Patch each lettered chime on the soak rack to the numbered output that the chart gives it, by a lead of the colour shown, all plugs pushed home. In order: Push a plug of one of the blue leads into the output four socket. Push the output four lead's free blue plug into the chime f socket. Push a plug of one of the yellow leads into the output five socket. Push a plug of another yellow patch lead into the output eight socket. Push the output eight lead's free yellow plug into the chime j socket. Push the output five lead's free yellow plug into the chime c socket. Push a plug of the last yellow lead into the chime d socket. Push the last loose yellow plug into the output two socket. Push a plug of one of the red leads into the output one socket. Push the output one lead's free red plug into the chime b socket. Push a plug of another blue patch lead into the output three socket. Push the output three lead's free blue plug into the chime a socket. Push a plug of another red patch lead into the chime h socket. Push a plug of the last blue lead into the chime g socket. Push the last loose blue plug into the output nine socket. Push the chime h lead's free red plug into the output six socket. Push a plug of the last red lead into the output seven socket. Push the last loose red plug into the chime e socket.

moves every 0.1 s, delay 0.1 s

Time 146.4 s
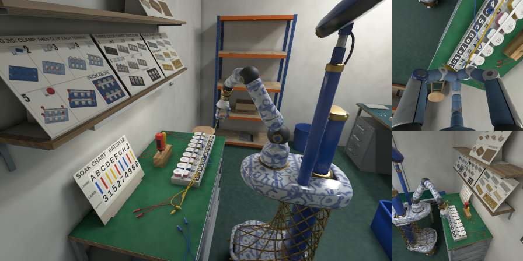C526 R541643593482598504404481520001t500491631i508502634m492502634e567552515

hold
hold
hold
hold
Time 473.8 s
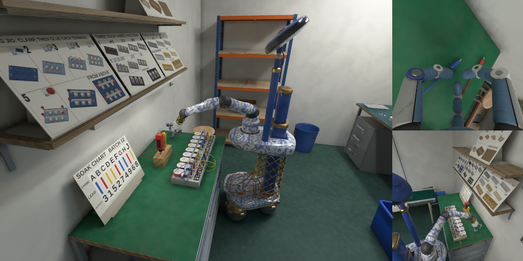C526 R448702643457586528510474596019t500482633i515509632m485509632e548617608

R499515500
R500512501
R500510500
R500509500
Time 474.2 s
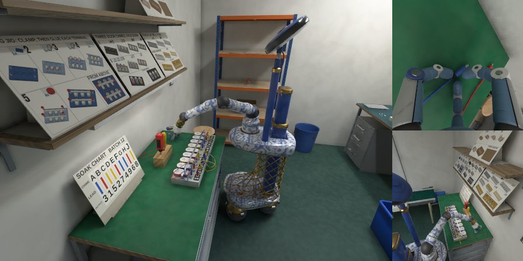C526 R447708643456586526507474596019t500482633i515509632m485509632e547619609

R500507500
Rm499500501
Rm499499501
Rt500498501
Rm498498501
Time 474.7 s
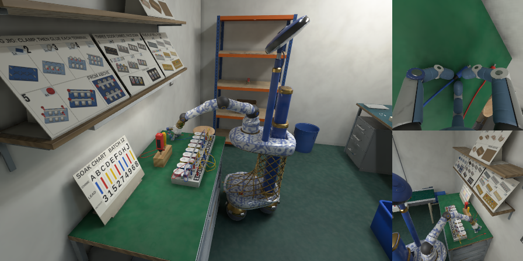C526 R447708643456586525507475597019t500483632i515509632m485510632e546619610

Rt500497502m498498502
Rt500501501i498499500m500498501
Rt500504501i496498500m503497501
hold
Rt500504500i496498500
Rt500504500i500500501m503496500
Rt500504500m503496500
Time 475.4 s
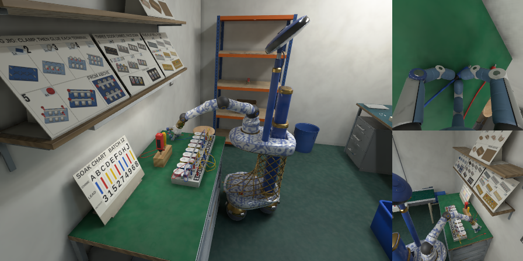C526 R447708642455586525507475597012t500487632i513507632m488508632e547619610

Rt500504500i501500500m503497500
Rt500504500m504497500
Rt500499500m504497500
Rm501498500
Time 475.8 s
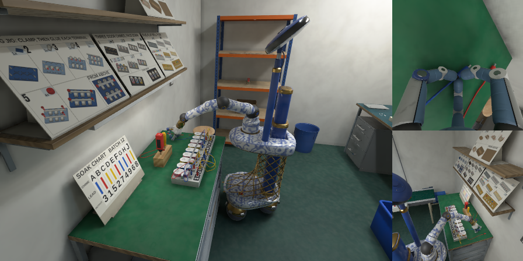C526 R448709643455586526507475596007t500491632i513508632m492507633e547619609

Rt500502499i497498499m502497498
Rt500504498i495498498m503496496
hold
R499502501
